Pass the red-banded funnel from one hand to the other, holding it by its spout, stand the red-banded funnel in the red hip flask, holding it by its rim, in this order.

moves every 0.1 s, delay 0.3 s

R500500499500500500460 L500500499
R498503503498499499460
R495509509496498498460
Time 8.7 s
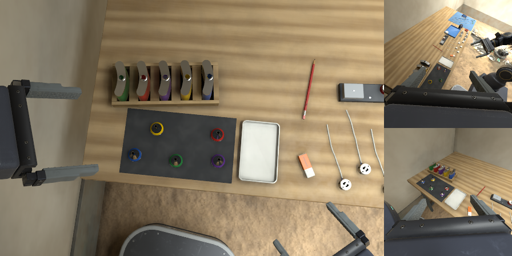C578 R550685248457555572582490557110e546608149 L461635282577562515529486405110e404609196

R491517520492497496500 L500499500
R485526530488496493500
R481530536486495492460
R478530538486495492460
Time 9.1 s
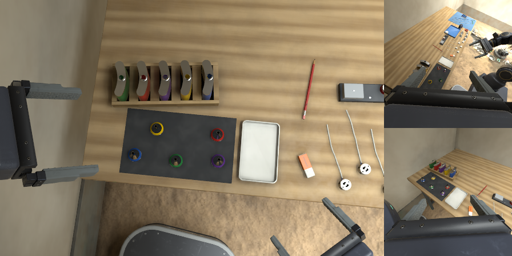C578 R549688251457559568580491559108e548608151 L461635282577562515529486405110e404609196

R476529539486495491460
R474527540487496491460
R474526539488497490460
R473526538488497490469
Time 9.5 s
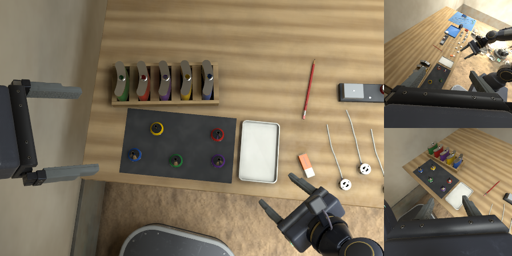C578 R540701266460576551575495566070e562608171 L461635282577562515529486405110e404609196

R473527538488497489500
R474528536488497489500
R475530534488497488500
R477531532487498487500
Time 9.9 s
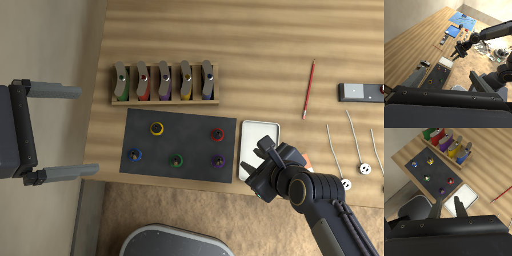C578 R529713283469589533570498571028e565613199 L461635282577562515529486405110e404609196

R480532526487499487500
R485534519488500487500
R492529511490500488500
R497520504493500492500
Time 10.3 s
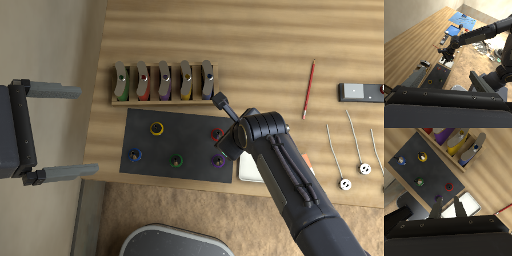C578 R518726298485598514567500574028e549622226 L461635282577562515529486405110e404609196

R500509500497500496500
R501503499
hold
hold
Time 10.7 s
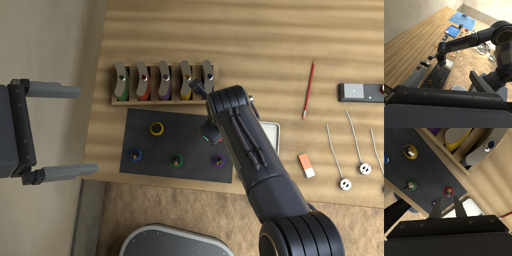C578 R515737303499600500567501574028e535633240 L461635282577562515529486405110e404609196

hold
hold
R501499498
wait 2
R501500499500500500492
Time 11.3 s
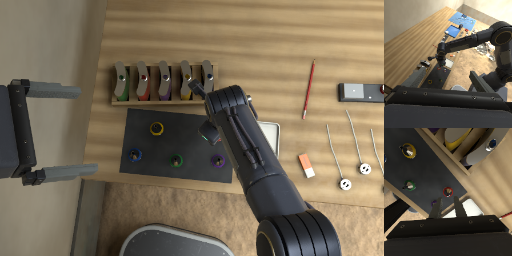C578 R515737303500600500567500574028e534634241 L461635282577562515529486405110e404609196

R501503499
R501509499
R501515499
R501519499
R500518498
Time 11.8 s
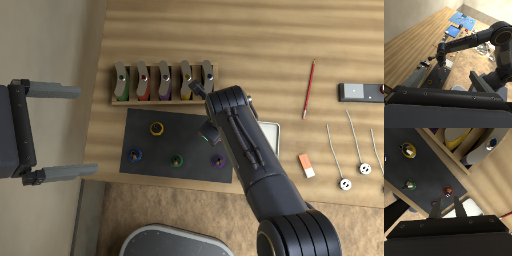C578 R515738302500600500567500574028e534634241 L461635282577562515529486405110e404609196

R500513499
R500508499
R501504499
R501501499500501500500
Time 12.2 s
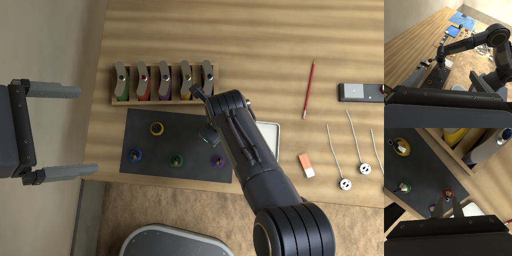C578 R516745302500600500567500574020e534638244 L461635282577562515529486405110e404609196

hold
R500499499
R500500499500500500480
hold
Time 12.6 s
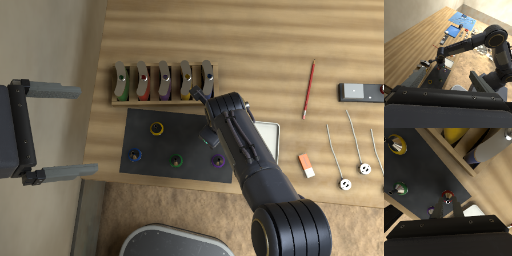C578 R516748302500600500568500574020e533639245 L461635282577562515529486405110e404609196

R500499499
hold
hold
hold
hold
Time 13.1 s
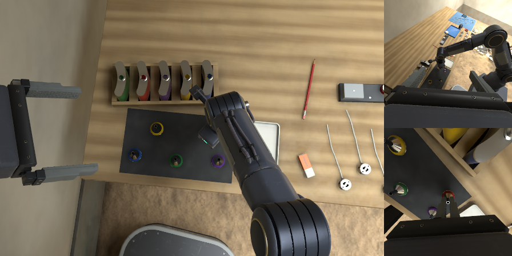C578 R516748302500600500568500573007e533639245 L461635282577562515529486405110e404609196

hold
R501496499 L502500500500500500460
R500491499 L503501502499500500460
R499480500501500502500 L505503506499500499460
R498471502502500506500 L507506510498500498500
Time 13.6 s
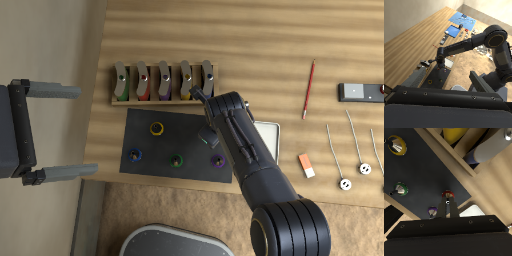C578 R516748302500600500568500573007e533639245 L461635282577562515529486405110e404609196

R499471503502500512500 L509508513497501498460
R499475504503500517500 L512511517496501498465
R499479504504500519500 L514515521496501497500
R498481504504501519500 L514518525495500496500
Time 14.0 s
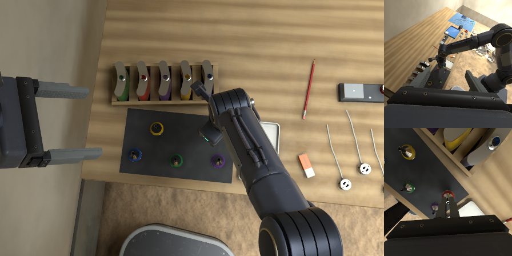C578 R515739303494600502568503574007e535635242 L463637286578561513529483406080e405608200

R498483504504501519500 L514522528494500495500
R497483505504500520500 L515525530493501495500
R496484506504500520500 L515530530492501494500
R495484506504501519500 L513533530491501494500
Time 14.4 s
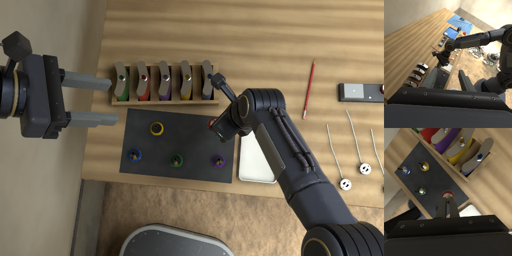C578 R514730305467594507565517574007e550633238 L469645296581558507526475407052e408608212

R495485506504501519500e531517498 L511536529491501493500
R494485507504501519500e531520499 L510538528491502493500
R494486507504501519500e527522500 L509539525490502493500
R493486507504501520500 L507541523489501493500
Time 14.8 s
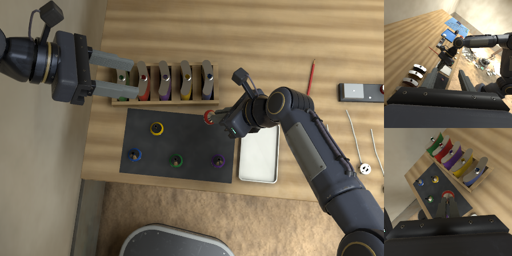C578 R512723308442581513559531575007e563636235 L475658310586551498522461411052e413613231

R493486507504501520500 L506542520488501492500
R493486508505501519500 L506542517488501491500
R492487508505501519500 L506541513487502491500
R492487507504501520500 L506537510487502491500
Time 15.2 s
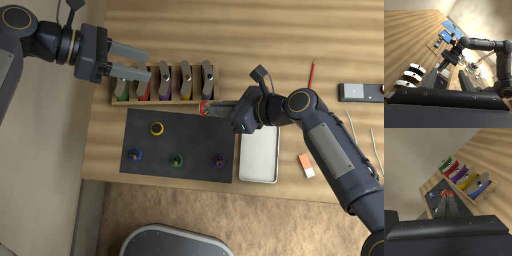C578 R509717312422560518550542576007e575645235 L478676321591541489514445418052e416624252

R492487507504501519500 L507528506488501492500
R492486508505501519500 L507521502490501493500
R491486507505501519500 L508513499491501493500
R491487507505501519500 L508508498492501495500
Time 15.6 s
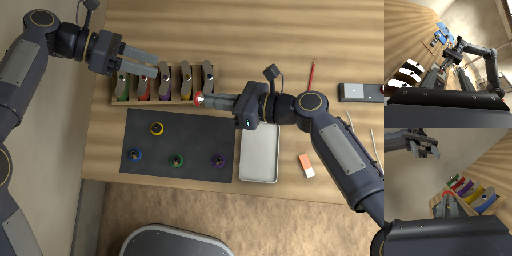C578 R506712316409535522538550578007e583656235 L481693327595525480504429430052e417641267

R490486508505501519500 L508504498494501496500
R490484508504501517500 L507502497496501497500
R491483508503501512500 L505500497497501497500
R493485506502500506500 L503499498498500498500
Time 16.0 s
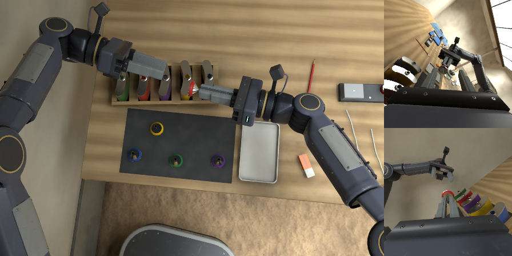C578 R502706319403507525525552582007e587671237 L484698327596514475496420439052e417651273

R496491502
hold
R500498499 L500499498
hold
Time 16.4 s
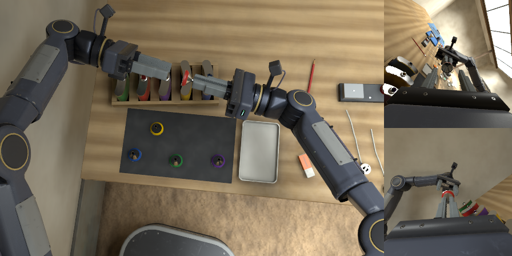C578 R499700323404491525517552583007e586679240 L486699327596509474493418443052e418654275

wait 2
L500499498
R499500498
hold
L500499498
hold
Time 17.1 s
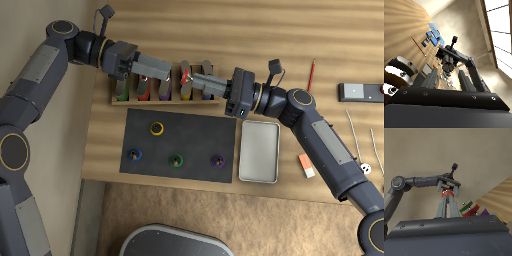C578 R499700323404491525517552583007e586679240 L486699327596509474493418443052e418653274

hold
L504500498500500500495
L509500496
L514501495
L517501494500500500500
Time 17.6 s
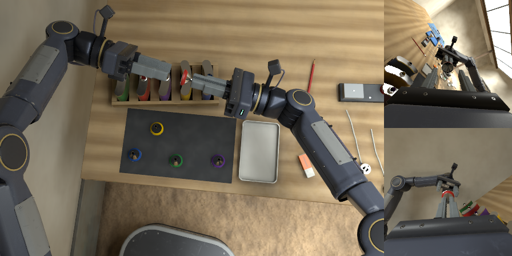C578 R499700323404491525517552583007e586679240 L486699326596509474493418443052e418653274

L516502494
L513501495
L508500496
L505499497
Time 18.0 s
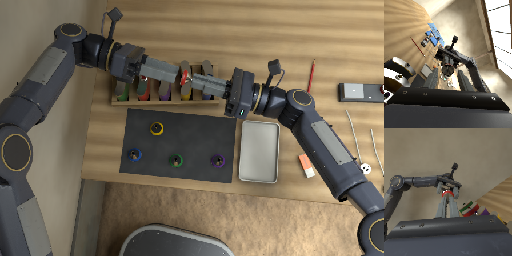C578 R499700323404491525517552583007e586679240 L491699325596509474493418443047e420653274

hold
hold
L500499499500500500481
hold
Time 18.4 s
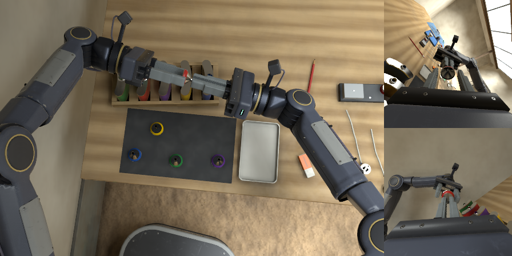C578 R499700323404491525517552583007e586679240 L495700324596509474493418443047e421652274

hold
hold
hold
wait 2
L500499499500500500492
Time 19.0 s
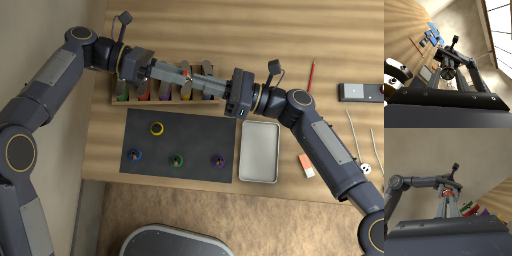C578 R499700323404491525517552583007e586679240 L496700324596509474493418443035e421652274

hold
R500499499
hold
R500499499500500500513
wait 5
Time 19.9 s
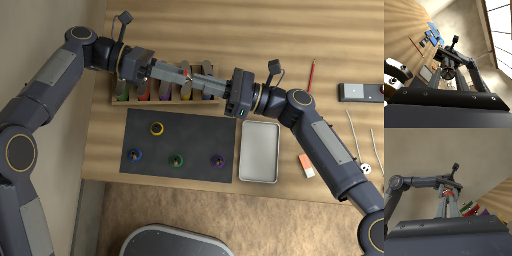C578 R499700323404491525517553583014e586679240 L496700324596509474493418443035e422652274

R500499498500500500520 L499499499
R503499498 L496501500500500501500
R508500497 L492502501501500504500
R515501495 L489505503503500510500
R520502494 L487506504504500515500
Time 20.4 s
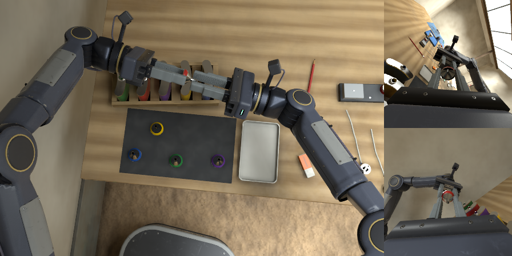C578 R499700323404491525517553583034e586679240 L496700324596509474493418443035e421652274

R524502493501501501500e512506490 L487507504504499518500
R526503493 L487507504505499519500
R526503494 L487508504505499520500
R523502495 L486509504505500520500
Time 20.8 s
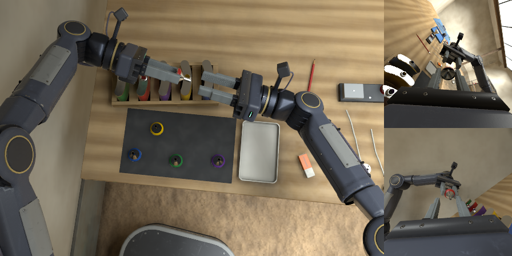C578 R504701321404491525517553583040e588678238 L491702325594522475503419441035e422649273

R517502496 L486509504505500519500
R511500497 L487510503505500519500
L486510504505499519500
L486510504505499519500
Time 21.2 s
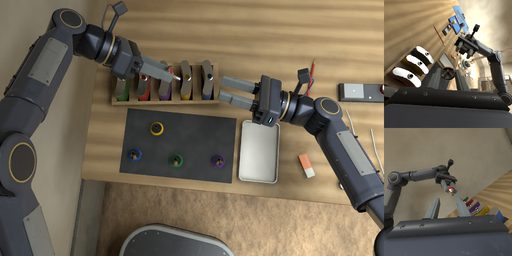C578 R515702319404490526517552583040e593680234 L485706327584550478526428436035e426643270

R499500499 L487510504505499519500
L487510503505500520500
L487510503504500519500
R500499499 L487510504504499519500
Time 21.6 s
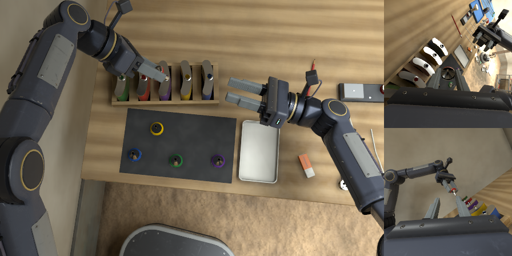C578 R518702319404490526517552584040e594679233 L480710330567572483545443431035e431638267

L488511503505499519500
L488511503505500520500
L489510502505500519500
L490511503505500519500
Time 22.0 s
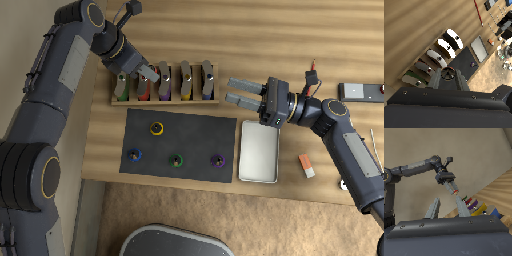C578 R518702319404490526517552584040e594680233 L474715332544589489559462429035e439635265

L489512502504499519500
L489513503504499517500
L492511502503500511500
L495509501
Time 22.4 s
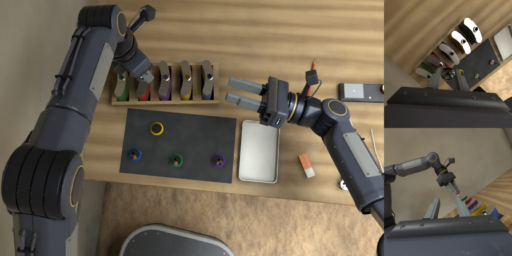C578 R518702319404490526517552584040e594680233 L470720333517598496567485427035e449634263

hold
L498501499
hold
hold
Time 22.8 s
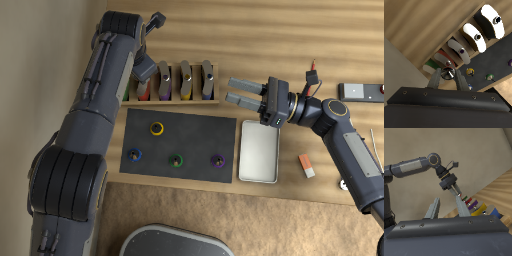C578 R518702319404490526517552584040e594680233 L466725334500600500568500427035e455636262

hold
L500500500
L501500501
L502501501501500499500
L503502501502500499500
L502504501502500499500
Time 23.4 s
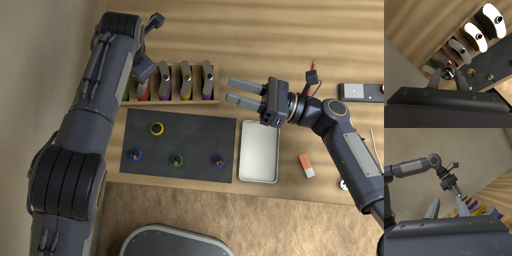C578 R518702319404490526517552584040e594680233 L466725335500600500568500427035e455636263

L501505500501500499500
L500505500
L500505499
L500505499
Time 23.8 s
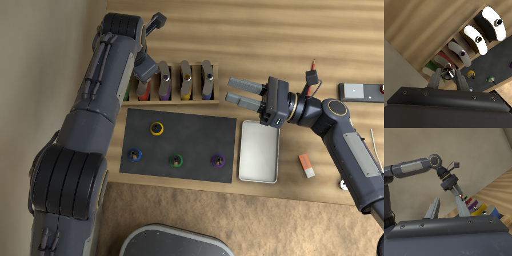C578 R518702319404490526517552584040e594680233 L467727336502600502568500427035e456637263

L499505499
L499505499
L499505499
L500505499
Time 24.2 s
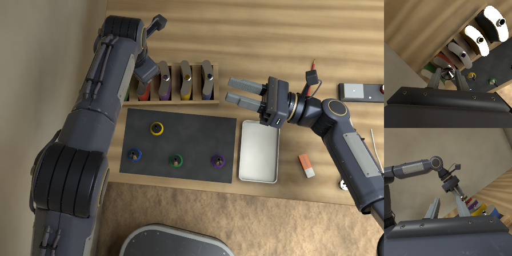C578 R518702319404490526517552584040e594680233 L468729336502600502568500427035e456638264

L500505499
L500504499
L499504498
L499499499
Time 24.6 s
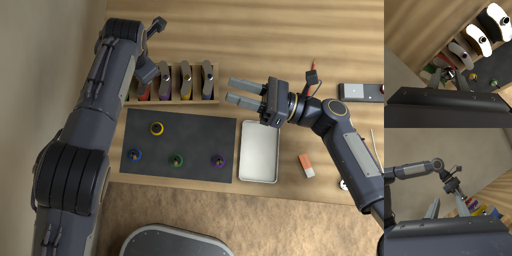C578 R518702319404490526517552584040e594680233 L468732336502600502568500427035e456639264

hold
hold
hold
hold
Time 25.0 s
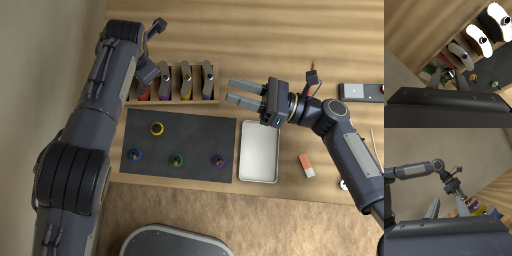C578 R518702319404490526517552584040e594680233 L468732336502600502568500427035e456639265

hold
L499499498500500499515
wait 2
L500500499
hold
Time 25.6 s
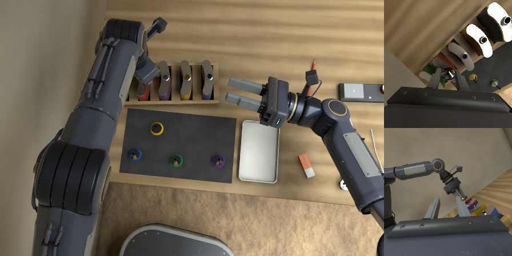C578 R518702319404490526517552584040e594680233 L468732336503600502568500427035e456639264

hold
L499497499501500500520
L499494499
L499487497
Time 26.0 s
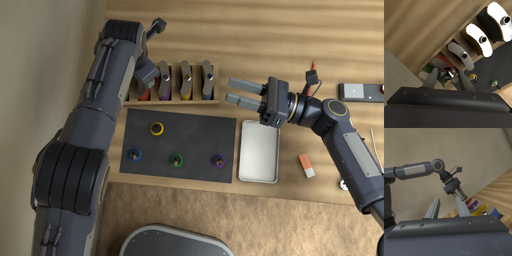C578 R518702319404490526517552584040e594680233 L468732336503600502568499427050e456639265

L498475493
L497464487
L494457480
L494459478
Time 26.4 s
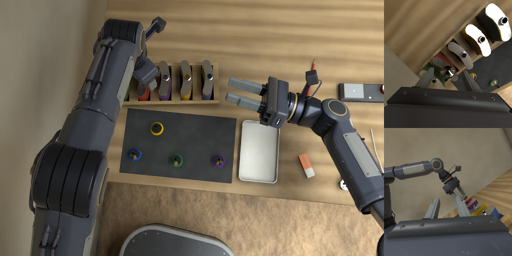C578 R518702319404490526517552584040e594680233 L467730335503600503568500427070e455637263

L495469483
L497481490
hold
L500498498
